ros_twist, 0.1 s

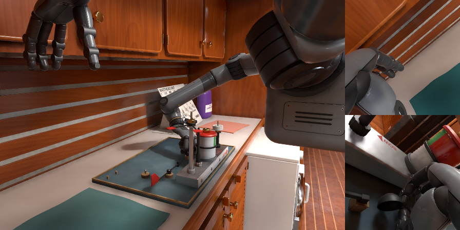R 480 -246 21, -12 24 -96, -89 40 21, 0, tips 18 36 107, 24 51 107, 6 44 72, -13 40 64. L 429 335 398, 0 0 -100, -100 0 0, 96, tips 17 13 122, 29 -106 123, 6 -107 125, -18 -107 121. Base. Camera 47 630 390, 49 -85 -20, -87 -50 -1

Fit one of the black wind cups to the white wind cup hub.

right_twist: {linear: {x: 0.002, y: -0.002, z: 0.012}, angular: {x: 0.00, y: 0.00, z: 0.00}}
right_gripper: {position: 0.000}
right_thumb: {thumb_x: -0.008, thumb_y: -0.019, thumb_z: 0.020}
right_index: {index_x: 0.000, index_y: 0.013, index_z: 0.007}
right_middle: {middle_x: 0.000, middle_y: 0.000, middle_z: -0.009}
right_ring: {ring_x: 0.000, ring_y: 0.000, ring_z: -0.009}
left_twist: {linear: {x: 0.000, y: 0.000, z: 0.000}, angular: {x: 0.00, y: 0.00, z: 0.00}}
left_gripper: {position: 0.096}
left_thumb: {thumb_x: 0.000, thumb_y: 0.000, thumb_z: 0.000}
left_index: {index_x: 0.000, index_y: 0.000, index_z: 0.000}
left_middle: {middle_x: 0.000, middle_y: 0.000, middle_z: 0.000}
left_ring: {ring_x: 0.000, ring_y: 0.000, ring_z: 0.000}
cmd_vel: {linear: {x: 0.000, y: 0.000}, angular: {z: 0.00}}
